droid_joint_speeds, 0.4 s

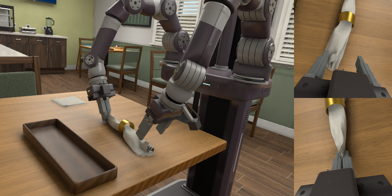R joints 10 36 43 78 49 41 -142, 447 -142 19, -1 50 -86, 100 0 -1, 7. L joints 4 29 42 83 51 40 -137, 445 103 56, -1 -50 -87, -100 0 1, 70. Torso joints 650. Base. Camera 898 559 332, -66 -71 -26, -75 65 10

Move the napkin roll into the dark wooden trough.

[0.00, 0.00, 0.00, 0.00, 0.00, 0.00, 0.00, 0.95, 0.12, 0.00, 0.00, -0.01, -0.06, 0.05, -0.06, 0.25, 0.000, 0.000, 0.000, 0.000]
